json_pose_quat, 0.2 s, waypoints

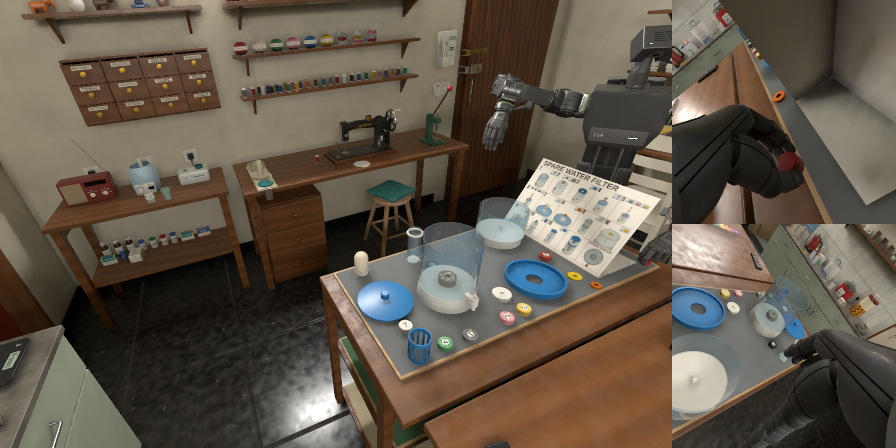R 611 -356 1133, 1 0 -100, 100 0 1, 81, tips 13 -10 103, 18 89 104, 3 90 105, -11 90 102, -24 88 86. L 654 177 828, -6 -12 -99, -88 48 0, 18, tips 13 -24 105, 19 -53 105, 5 -54 105, -8 -34 49, -18 -33 45. Base. Camera 1956 -46 1570, -65 -56 -52, -62 78 -7
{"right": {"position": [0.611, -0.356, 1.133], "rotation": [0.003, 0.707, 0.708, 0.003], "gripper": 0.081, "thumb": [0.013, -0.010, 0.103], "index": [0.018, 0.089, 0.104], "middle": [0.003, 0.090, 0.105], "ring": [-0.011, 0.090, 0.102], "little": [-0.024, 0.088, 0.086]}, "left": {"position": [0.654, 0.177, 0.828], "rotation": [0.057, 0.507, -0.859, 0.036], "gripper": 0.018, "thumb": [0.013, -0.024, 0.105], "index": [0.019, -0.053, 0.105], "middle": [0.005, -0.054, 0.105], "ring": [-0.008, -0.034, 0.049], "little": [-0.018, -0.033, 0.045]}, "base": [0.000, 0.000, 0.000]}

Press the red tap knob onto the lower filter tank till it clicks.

{"right": {"position": [0.611, -0.355, 1.133], "rotation": [0.004, 0.707, 0.708, 0.003]}, "left": {"position": [0.648, 0.214, 0.885], "rotation": [0.059, 0.507, -0.859, 0.036], "gripper": 0.003, "thumb": [0.013, -0.037, 0.101], "index": [0.019, -0.047, 0.103], "middle": [0.005, -0.047, 0.102], "ring": [-0.008, -0.035, 0.048], "little": [-0.018, -0.034, 0.044]}}
